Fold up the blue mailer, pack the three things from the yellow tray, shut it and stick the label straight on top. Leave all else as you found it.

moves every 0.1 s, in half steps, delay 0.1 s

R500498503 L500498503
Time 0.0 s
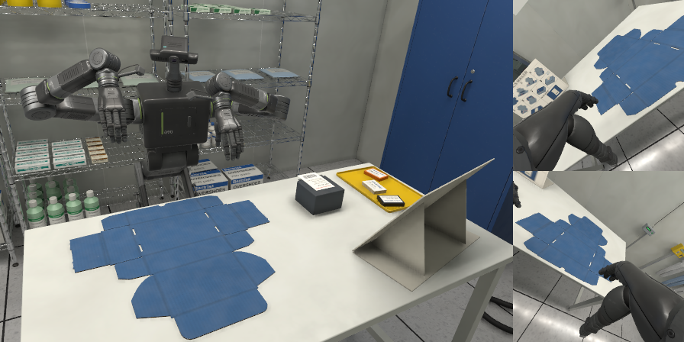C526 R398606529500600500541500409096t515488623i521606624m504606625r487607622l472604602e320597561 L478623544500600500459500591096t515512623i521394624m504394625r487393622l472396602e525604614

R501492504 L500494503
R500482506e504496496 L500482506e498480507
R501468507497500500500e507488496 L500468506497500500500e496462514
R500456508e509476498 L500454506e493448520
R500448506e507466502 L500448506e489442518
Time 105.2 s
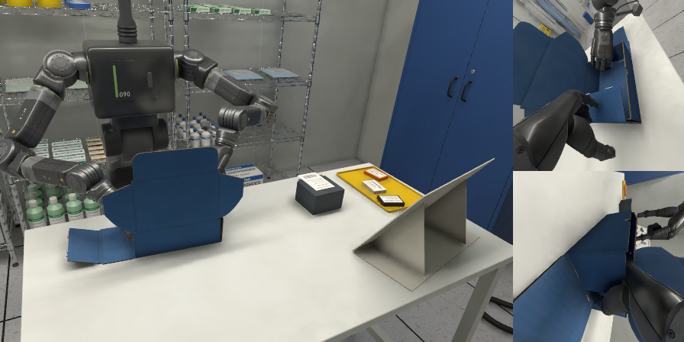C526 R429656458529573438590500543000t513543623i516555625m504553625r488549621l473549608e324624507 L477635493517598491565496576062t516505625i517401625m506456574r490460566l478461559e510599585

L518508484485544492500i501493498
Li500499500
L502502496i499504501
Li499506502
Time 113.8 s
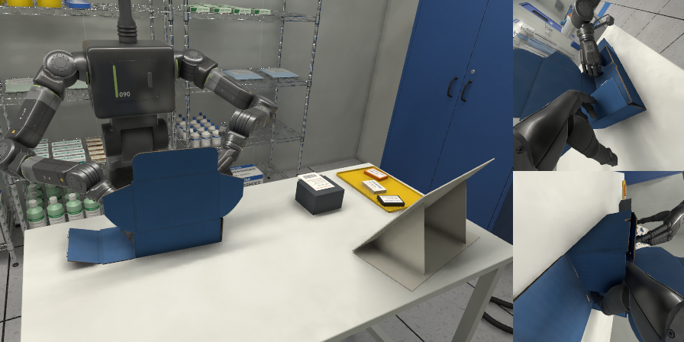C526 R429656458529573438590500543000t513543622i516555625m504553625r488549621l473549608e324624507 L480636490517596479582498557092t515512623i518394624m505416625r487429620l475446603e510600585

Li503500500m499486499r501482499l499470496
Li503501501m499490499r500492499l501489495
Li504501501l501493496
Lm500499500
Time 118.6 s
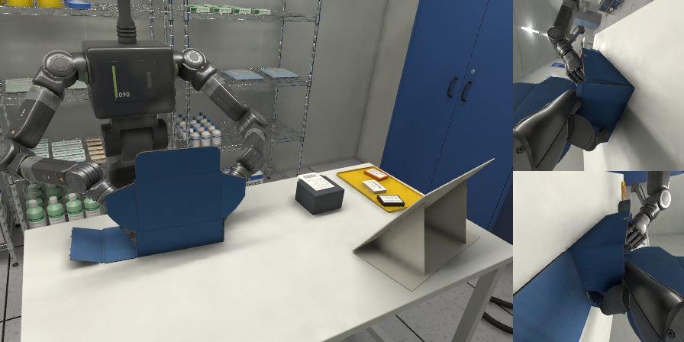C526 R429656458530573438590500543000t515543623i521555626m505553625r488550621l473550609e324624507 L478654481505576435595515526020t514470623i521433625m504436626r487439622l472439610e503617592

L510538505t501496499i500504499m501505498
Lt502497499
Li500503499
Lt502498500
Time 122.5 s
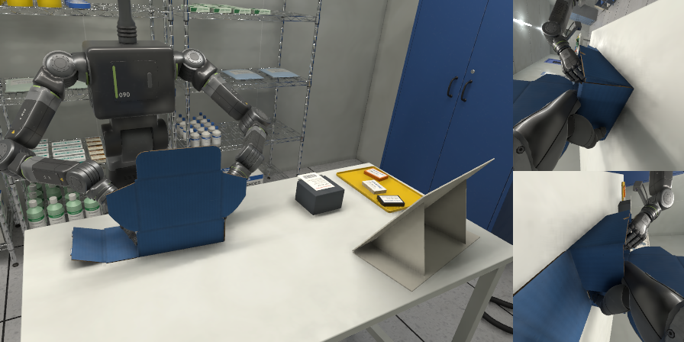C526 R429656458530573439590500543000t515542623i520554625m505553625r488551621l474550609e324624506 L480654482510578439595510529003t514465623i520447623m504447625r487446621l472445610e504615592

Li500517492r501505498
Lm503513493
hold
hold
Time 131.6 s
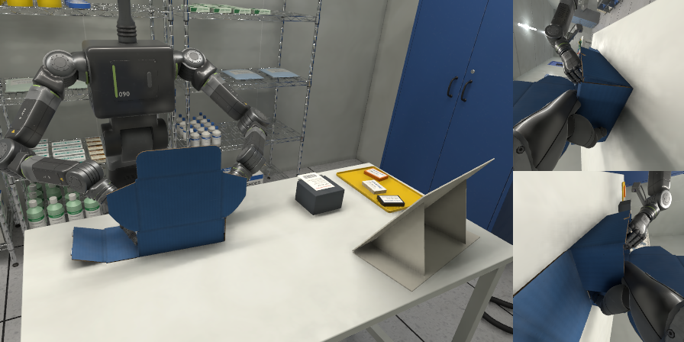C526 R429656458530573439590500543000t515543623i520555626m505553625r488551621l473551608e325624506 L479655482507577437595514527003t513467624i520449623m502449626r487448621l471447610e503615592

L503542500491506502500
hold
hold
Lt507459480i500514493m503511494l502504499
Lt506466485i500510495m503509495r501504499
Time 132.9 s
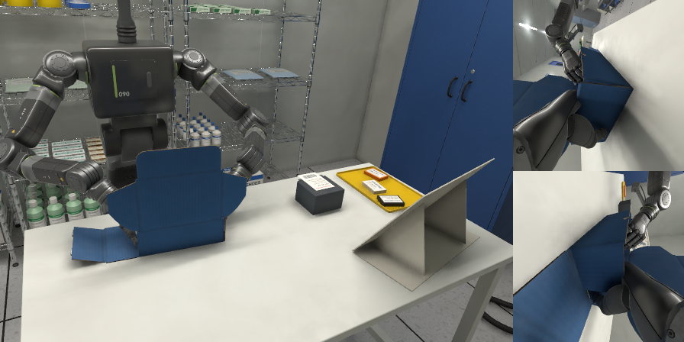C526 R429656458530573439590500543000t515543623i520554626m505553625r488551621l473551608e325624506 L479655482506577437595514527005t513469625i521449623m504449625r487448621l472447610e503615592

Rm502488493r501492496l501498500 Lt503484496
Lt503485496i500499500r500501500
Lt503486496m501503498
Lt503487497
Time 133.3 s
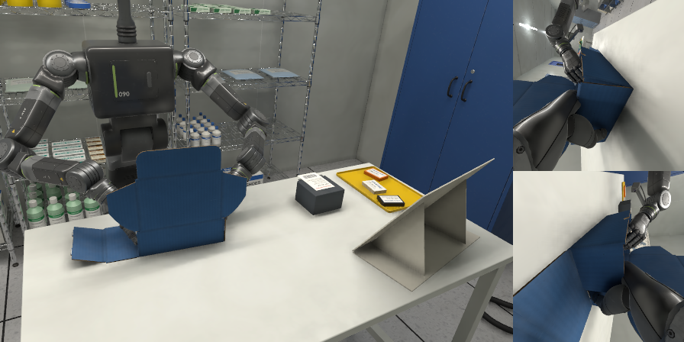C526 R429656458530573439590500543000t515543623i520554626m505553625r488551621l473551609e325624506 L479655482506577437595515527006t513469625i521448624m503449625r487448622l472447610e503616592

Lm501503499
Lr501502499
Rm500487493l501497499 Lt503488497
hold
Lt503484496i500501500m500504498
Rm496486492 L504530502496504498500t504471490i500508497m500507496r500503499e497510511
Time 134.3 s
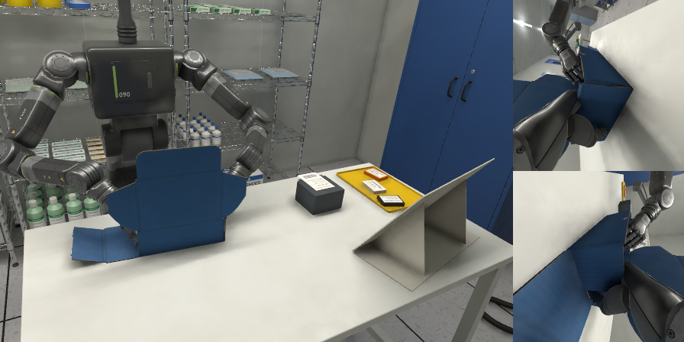C526 R429656458530573439590500543000t515542623i520554626m508553625r488551621l473550609e324624506 L479655482510578439595511529003t513466624i519448624m504448626r487447622l471446610e505614592

Lm503514492
Lt507458477
hold
hold
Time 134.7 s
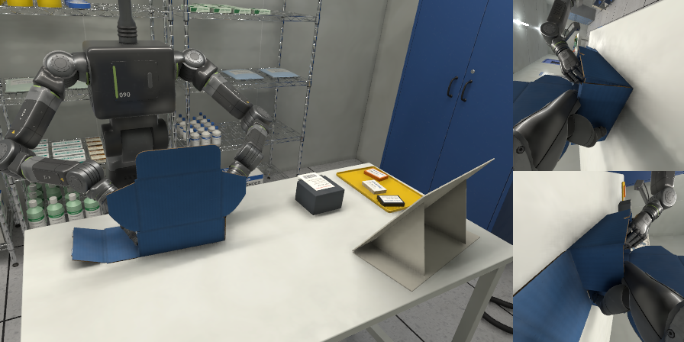C526 R429656458530573439590500543000t515542623i520554626m508553625r488551621l474550609e324624506 L479654482511579439595509529003t513466624i519448624m502448626r488448622l471447610e505613592

Lt506464482i500513493m503512493r500505498l501504499
Lt504471488i501509496m503510494r500504498
Lt503478492i501506498m504508496
Rm497485491l502498499 Lt503481494i501504499r501503499l501503499
Lt502484495i500503499m502507497
L503494500t501486496m500506497l500503499
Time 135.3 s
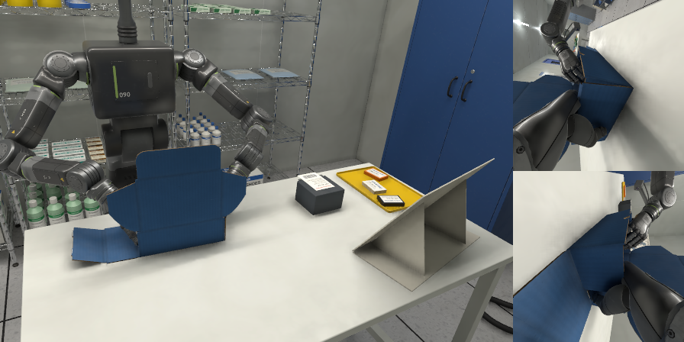C526 R429656458530573439590500543000t515542623i520554626m507553625r488551621l474550609e324624506 L479654482511578439595510529005t514467625i521447624m504448626r487447622l471447610e505613592

Rm499487493 Lt500487496i500503499
R496516496t504532482i500482492m499488494r501493497l502498499 Lt500488497i500502499m500505497r500503499
R499522496499504501500t504530484i500483493m500490495r501494497 Lt500489497
R500526494t504529485i501484494m503493497
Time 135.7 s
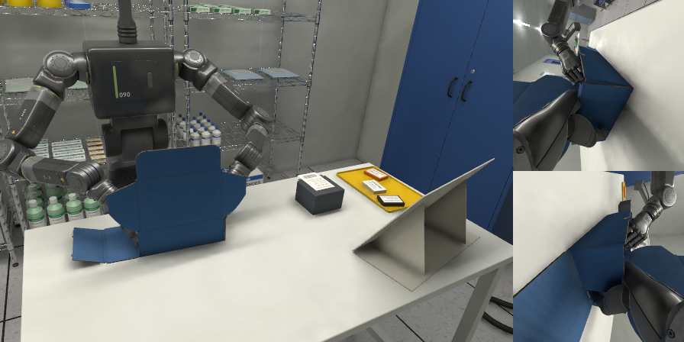C526 R429656458530573439590500544000t514543623i519554626m502552625r488551621l474550609e324624507 L479654482511578439595510529006t514468625i521447624m504448626r487447622l471447610e505613592

R499530493499506501500t504527486i502484493m503494497l502499499 Lt500489497i500501499
R497534494t505527486i499481491m502491495r500498499l499501500
Rt504526487m501491495 Lt500490497
hold
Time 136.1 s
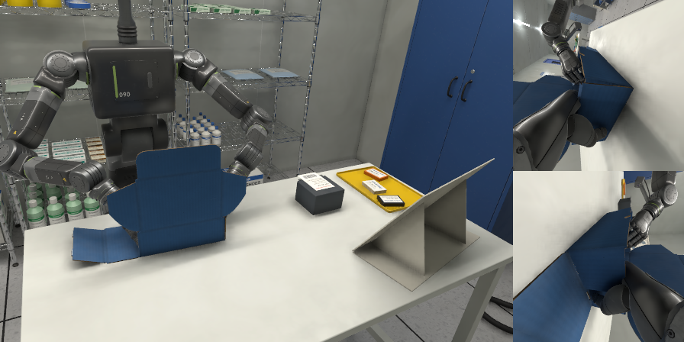C526 R430656458529572437591499541000t515543622i523555626m504553625r488551621l474550609e325625507 L479654483511578439595510529006t514468625i521446624m504448626r487447623l471447610e505613592

Rt502526487i495483492 L502494496496500501500
Rm500492496
hold
Rt504525488r500498499
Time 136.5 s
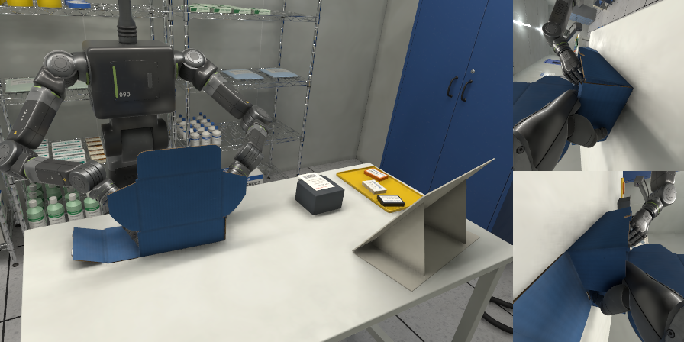C526 R430656458529572437591499541000t515543622i520556626m504553625r488551621l473551609e325626507 L479654483510578438595510529006t514468625i521447624m504448626r487448622l471447610e505613593

R493532495500502506500
L503494497
hold
Rt504523488
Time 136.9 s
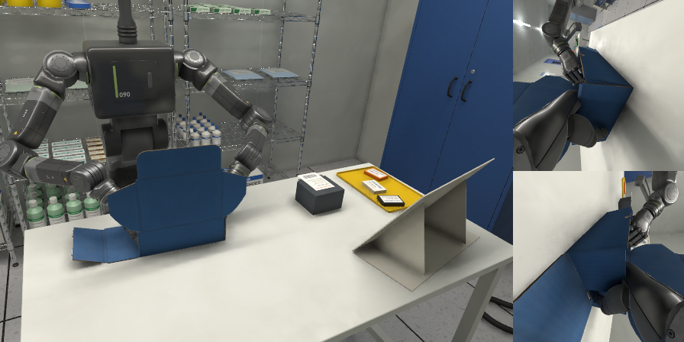C526 R430656458528573437591500541000t514544622i519556626m503553625r488552621l473551609e326626507 L479654483510578438595510529006t514468625i521446624m504448626r487448622l471447610e505613593

R493532493t503518492i501484494m502493497
R493532490t503515494i501486495m501494497r500499500
R495532488t502512496i501488496m501494498
R496534487t502510496i500489496m500495498
R497534484t502509497
R497532484t502508497i500490496
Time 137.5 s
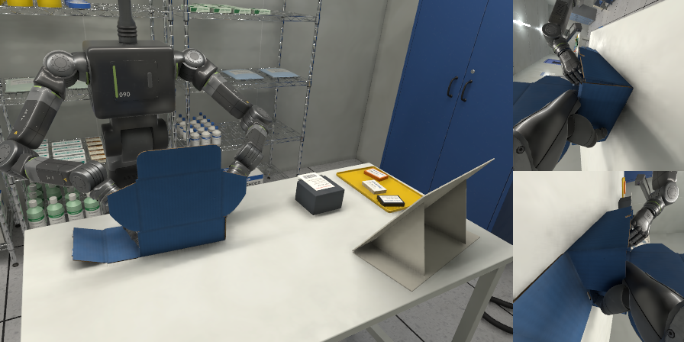C526 R431656458528573437591500541000t515543622i521556626m504554625r487552621l473551609e326625507 L479654483510578438595510529006t514468625i521446624m504448626r487448622l471447610e505613593

R497532484m501496498l500501500
Rt501508497i500491497 Lt499490497m500504498r501503498l501502499
hold
Rt501508498
hold
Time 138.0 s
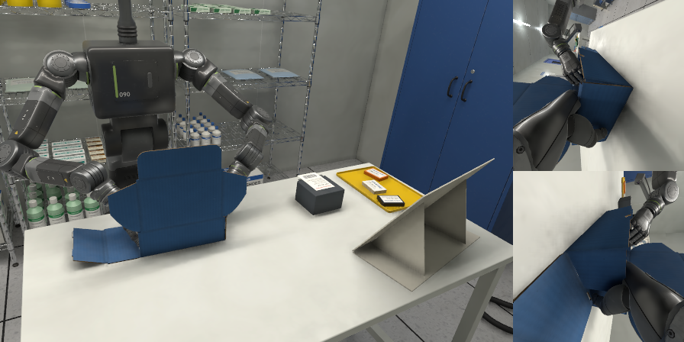C526 R431656458529573438591499541000t515542623i521556626m504553625r488551621l473552609e327625507 L479654483511578438595510529006t514468625i521446624m504448626r488448622l472447610e505613593

hold
L504504499494502505500
L506514500490504509500
L506518500490504509500
L507524502i500500501r500501499
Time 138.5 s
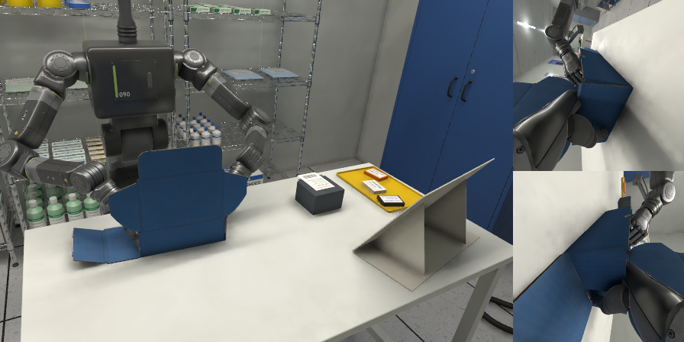C526 R431656457529573438591499541000t516542623i521556626m504553625r488551621l473552609e327625507 L479654483507577436595515528007t514470625i521447623m504449626r488448622l472447610e505614593

L507532502t499488497
L507536502t502488497
L507536502
hold
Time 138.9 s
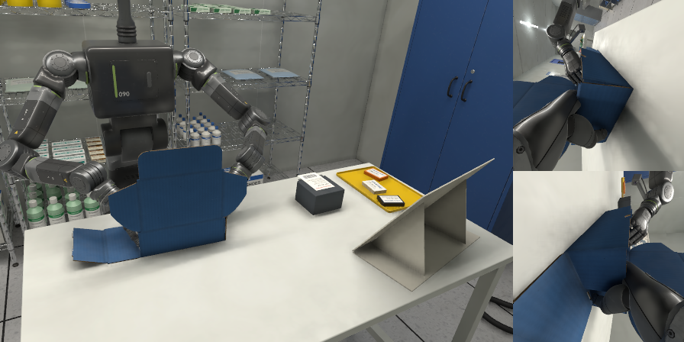C526 R431656457529573438591499541000t516542623i521556626m504553625r487552621l473552609e327625507 L479654483507577436594515529007t513470625i521447625m504449626r487448621l472447610e504615593

hold
Lt503482495i500503498m500504498l501503499
Lt504475492i499507497m501506497r500502499
Lt504473491i499507497m501507497
Lt504473490
Lr501502499
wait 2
L506526500497502497500t502486496i500503499m500503498r500501500l501502499
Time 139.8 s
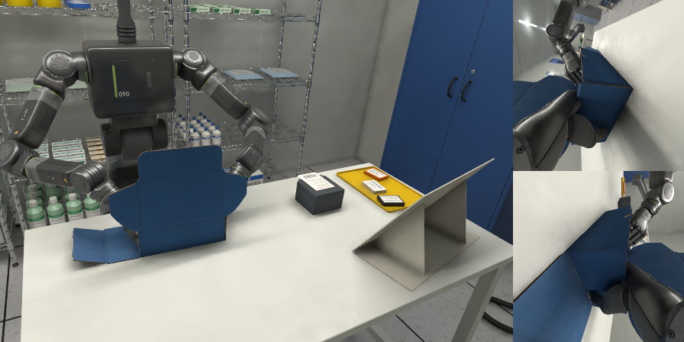C526 R431656457529573438591499541000t516542623i521556626m504553625r487552621l473552609e327625507 L479655483508577437594515530005t513469625i520449623m504449626r488448621l471447610e504615593

L503514500499500493500t500501500i500501500m500501500r499500500l500501500
L501504499500496492500i500499500m500499500r500499500l500499500
L500496497499494493500t500502500i500499499r500499500l500498500
L500494497t500502500i500499499m500499499r500498500
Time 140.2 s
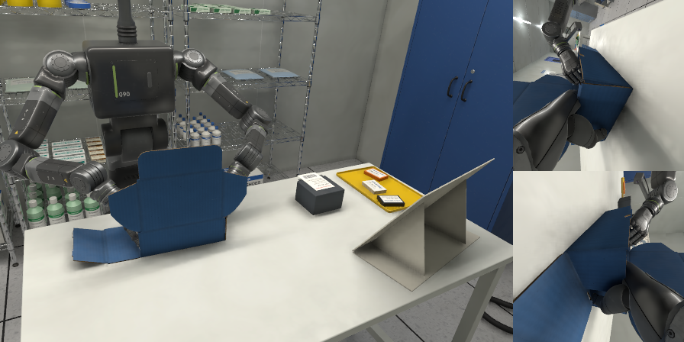C526 R431656457529573438591499541000t516542623i521556626m504553625r487551621l473552609e327625507 L479654483511578439595511531007t513469625i520447624m504448626r487447622l471446610e505613593

L500494497497498497500t500503500i500498500m500498499r500497499l500497500
Lt501507500i500490501m500486500r500489499l500491499
Lt502505500i500486501m501486499r500488500l500487499
Lt502501499i500486500m500488498l501492499
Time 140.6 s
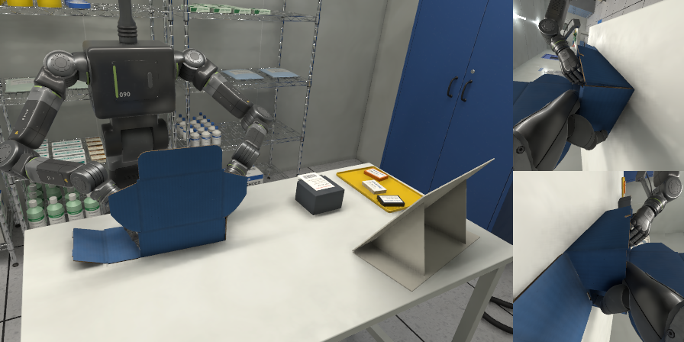C526 R431656457529573438591499541000t516542623i521555626m504553625r488551621l473552609e327625507 L480654483515578439594508533013t513472625i520444624m504444626r487444621l472443610e506613594

Lt501499500i501490500m500497499l501493500
hold
Lt500499500l500498500
Li500504501m500502501
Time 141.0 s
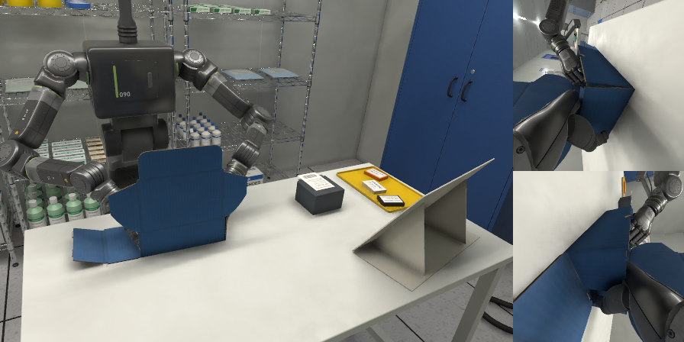C526 R431656457528573438591499541000t516542623i521555626m504553625r488551621l473552609e327625507 L480653483515577438594508533031t515475624i521427625m504431625r487433621l473431609e506613594

Li500506501
Li500506500m500502500
Li500505499m500502499
Lm500501499
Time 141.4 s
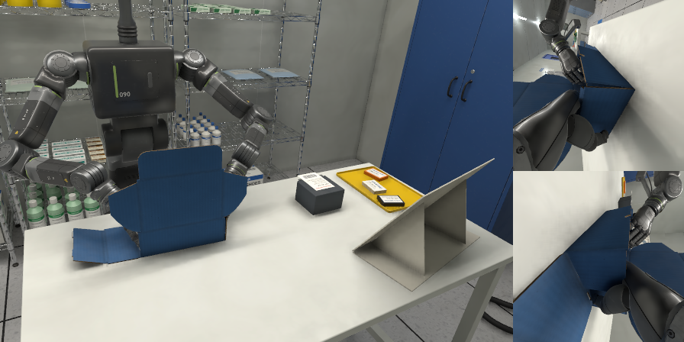C526 R431656457528573438591499541000t516542623i521555626m504553625r488551621l473552609e327625507 L479653483515577438594508533028t515474624i521430626m504432626r487433621l473430609e506613594

L502506493i499504500
Li499503500m500499500
hold
Li500502499
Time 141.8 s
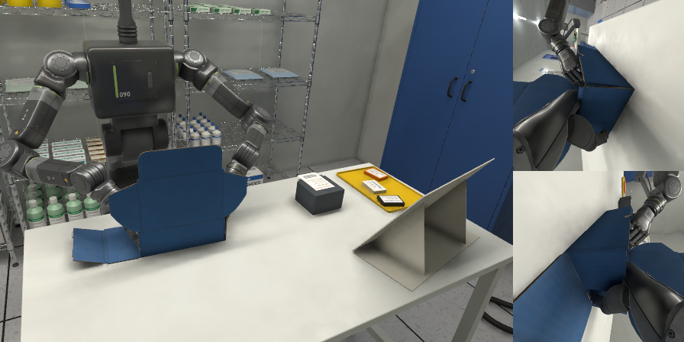C526 R431656457528573438591499541000t516542623i521555626m504553625r488551621l473552609e327625507 L479654483515577438594508533026t515474624i521432626m504433625r487433621l473430609e506613593

hold
hold
L504502496500502503500t500495500i500501500m500505500r500505500l500505500
L506500497498504507500i500499500
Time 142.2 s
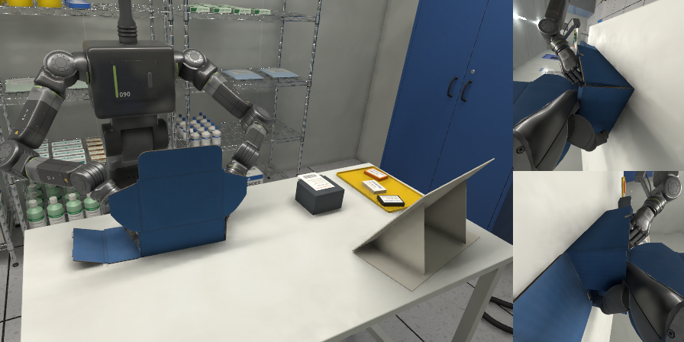C526 R431656457529573438591499541000t516542623i521555626m504553625r488551621l473552609e327625507 L480654483515577438594508533026t515473624i521433625m504433625r487433621l473430609e506613593

L507500499497506508500m500505500r500505500l500505500
L507500499497506508500t500496500m500500499r500505500l500505500
Lt500496500m500500499r500505500l500505500
L504502496499502501500t500496500r501500500l500505500
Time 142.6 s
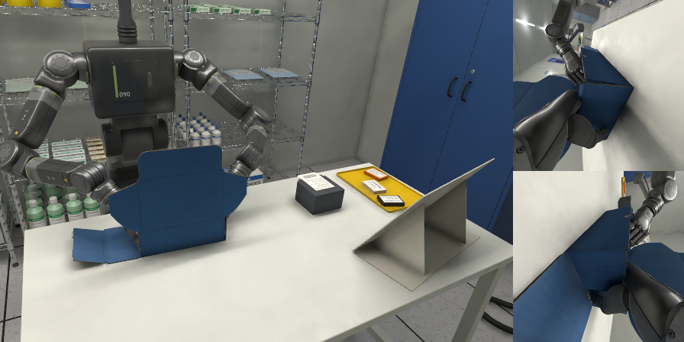C526 R431656457529573438591499541000t516542623i521556626m504553625r488551621l473552609e327625507 L480653483510577437594513530020t515468624i521432625m504435626r487438622l473437609e505614594

Lt500499500m500501500r501501499l500498500
Lt500495498i500503499m500502499
Lt501491497i500505499m500504499r500503499
Lt501490497i500505499
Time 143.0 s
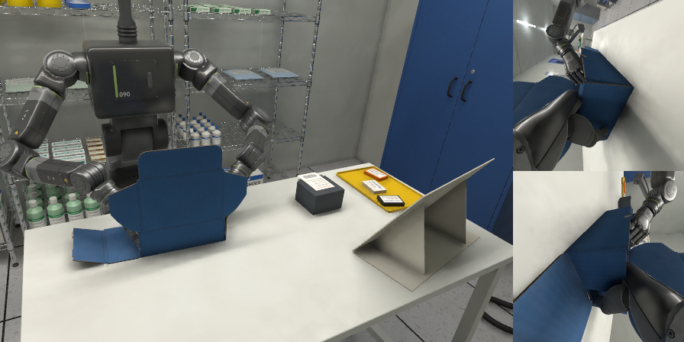C526 R431656457529573438591499541000t516542623i521556626m504553625r488551621l473552609e327625507 L480653483509577436595513530018t515466624i521433625m504435625r488438622l473437609e505614594

hold
Lt500490497l500501500
Lm500502499r500502499
Li500502500
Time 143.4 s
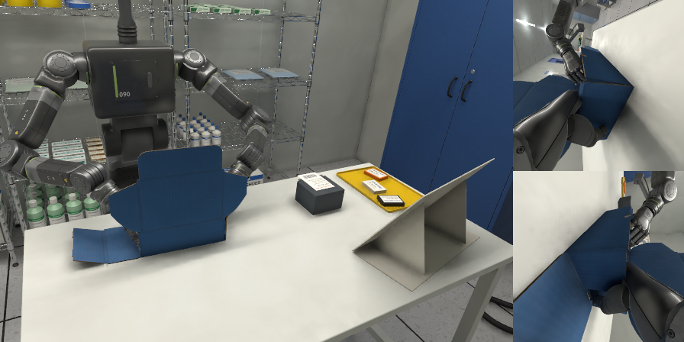C526 R431656457529573438591499541000t516542623i521556626m504553625r488551621l473552609e327625507 L480653483510577437594513530014t515465624i521436624m504437625r488439622l473437609e505614594

Lt500495499i500501500m500501500r500501500
Lt500501500i500499500m500499500r500500501l500499500
Lr500499500l500498500
Lt500501500i500498500m500498500r500498500l500497500
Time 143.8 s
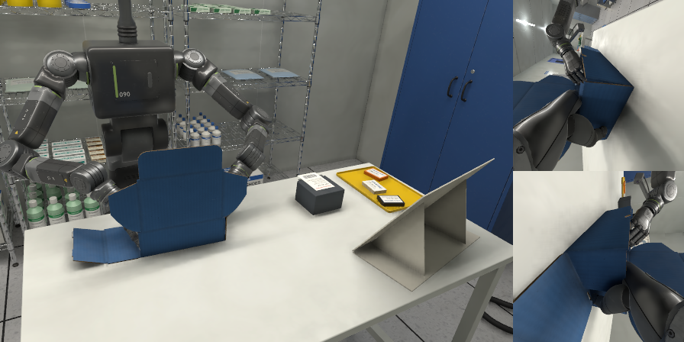C526 R431656457529573438591499541000t516542623i521556626m504553625r488551621l473552609e327625507 L480653483510577437594513530015t515466624i521435625m504437625r487439622l473437609e505614594

L503504497l500498500
hold
L503508497
L503514497
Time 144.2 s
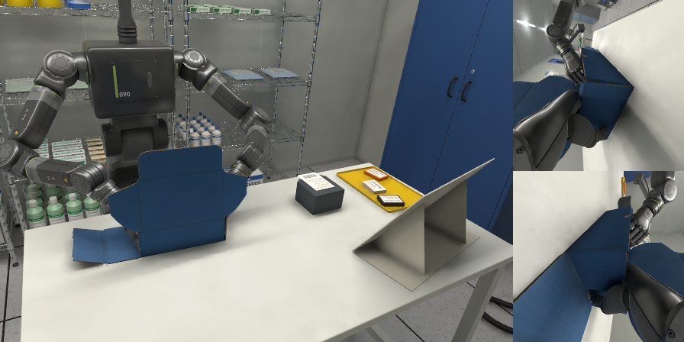C526 R431656457529573438591499541000t516542623i521556626m504553625r488551621l473552609e327625507 L480653483509577436595513530019t515467624i521433625m504434625r487437622l473435609e505614594

L503522497i500502499e497502500
L503528497t500500499
L503530497
hold
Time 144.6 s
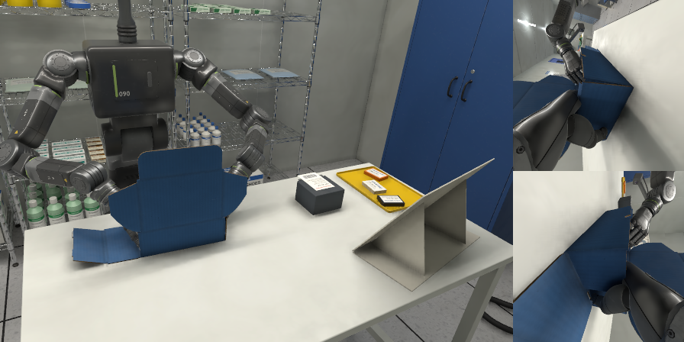C526 R431656457529573438591499541000t516542623i521556626m504553625r488551621l473552609e327625507 L480654483509577436594514530019t515468624i521433624m504435625r487437622l473435609e505614594

Lt501498500m500501500
Lt501501500i500497501m500499500r500499499l500499500
Lt501497499i500499501m500501500r500501499l500501500
L504526499499504499500t501492498i500502500r500501500
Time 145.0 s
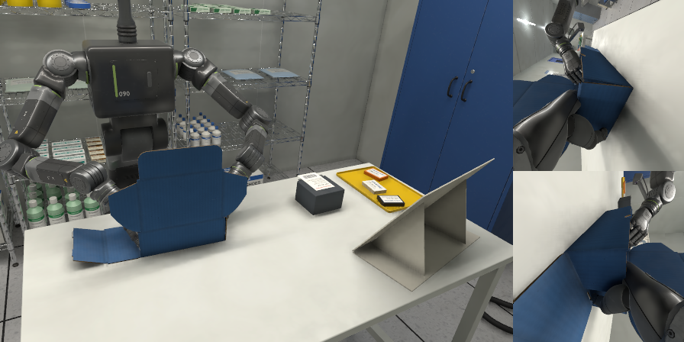C526 R431656457529573438591499541000t516542623i521556626m504553625r487551621l473552609e327625507 L480654483509577437594514530021t515469624i521432625m504434625r487436621l473434609e505614593

Lt501490498i500504499m500503499
hold
Lt501493498
Lt501495499i500501500m500501500
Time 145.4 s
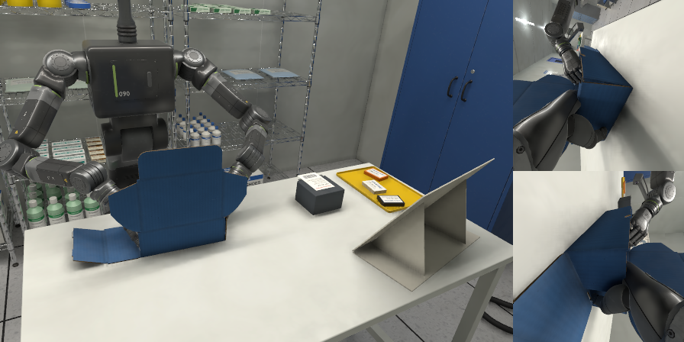C526 R431656457529573438591499541000t516542623i521556626m504553625r487551621l473552609e327625507 L480655483509578438594513530017t515467624i521434624m504436625r487437622l473435609e505613593

Lt501497499i500499500
L504514499496504501500t501498499m500500501
L504498499t500499500
L506492497494510508500t500499500i500499501
L507492499489516515500t500498500m500501499
